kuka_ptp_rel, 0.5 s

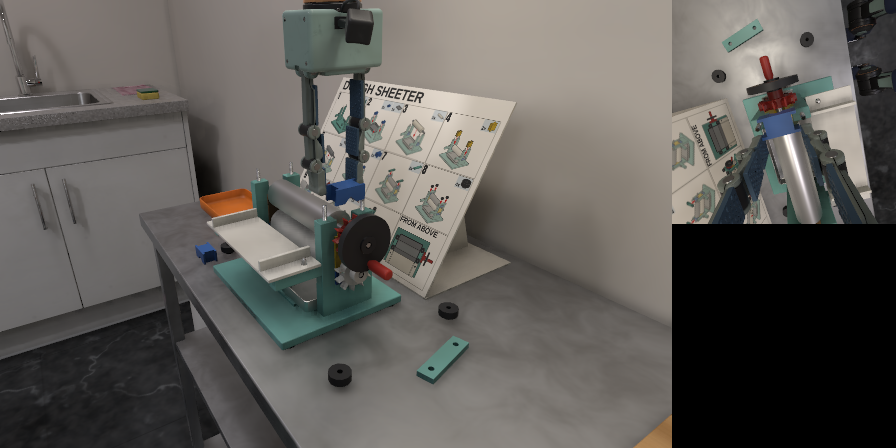R joints 9 24 22 108 -11 50 -71, 480 78 1001, 0 0 -100, -100 -2 0, 41. Torso joints 387. Base. Camera 186 -389 1171, 49 78 -40, 84 -54 -2

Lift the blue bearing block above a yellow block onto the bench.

PTP_REL {A1 10.16, A2 -3.99, A3 -1.40, A4 4.14, A5 2.37, A6 -0.72, A7 -12.43}
GRIP(39.3)
